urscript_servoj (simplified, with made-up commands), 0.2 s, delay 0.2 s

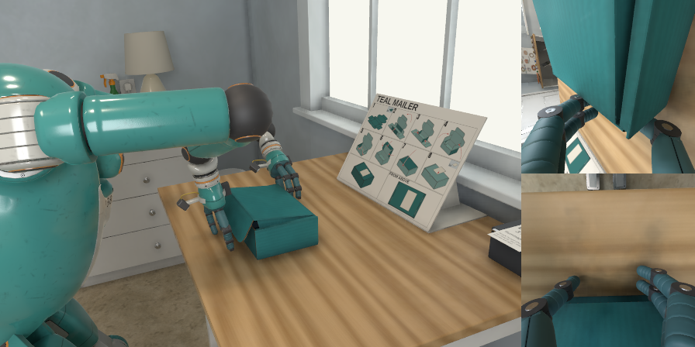R joints 106 34 -99 112 71 -68 15, 395 -3 19, 16 0 -99, -2 100 0, 80, tips 0 -49 146, 12 48 146, -12 48 147. L joints 73 40 -49 58 111 -64 -75, 611 66 46, 2 -76 -65, -1 65 -76, 28, tips 0 23 145, 12 -22 147, -12 -22 146. Torso joints 434. Base. Camera 179 -933 524, 31 89 -34, 93 -35 -7
right: servoj([1.8529, 0.5941, -1.7291, 1.9594, 1.2401, -1.1880, 0.2648])
right: rq_move(93)
right: set_thumb([0.000, -0.049, 0.146])
right: set_index([0.012, 0.048, 0.146])
right: set_middle([-0.012, 0.048, 0.147])
left: servoj([1.2819, 0.6935, -0.8518, 1.0090, 1.9429, -1.1246, -1.3055])
left: rq_move(199)
left: set_thumb([0.000, 0.023, 0.145])
left: set_index([0.012, -0.022, 0.147])
left: set_middle([-0.012, -0.022, 0.146])
set_torso([0.434])
set_base([0.000, 0.000, 0.0000])

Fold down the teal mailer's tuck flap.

right: servoj([1.8540, 0.6047, -1.7124, 1.9079, 1.2971, -1.1811, 0.2038])
right: rq_move(94)
right: set_index([0.012, 0.048, 0.147])
right: set_middle([-0.012, 0.046, 0.146])
left: servoj([1.2807, 0.6944, -0.8512, 1.0106, 1.9443, -1.1304, -1.3123])
set_base([0.000, 0.000, -0.0001])
